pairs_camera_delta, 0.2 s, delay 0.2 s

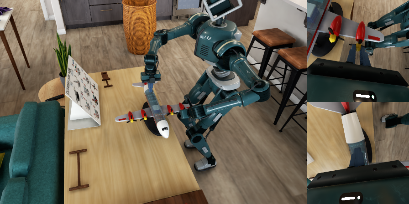R -18 -75 1535, -1 77 63, 97 -15 20, 0. L 182 66 1426, -18 9 98, 97 -16 19, 13. Base. Camera 1069, 1 -77 -64

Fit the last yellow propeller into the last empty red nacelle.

R: position x=+0 y=+9 z=+7 rotation rx=+0.0 ry=+0.3 rz=-0.4 | L: position x=-3 y=-3 z=+4 rotation rx=+0.1 ry=+0.1 rz=-0.1 grip=-7 | base forward=+0 left=+0 turn_left=+0.0
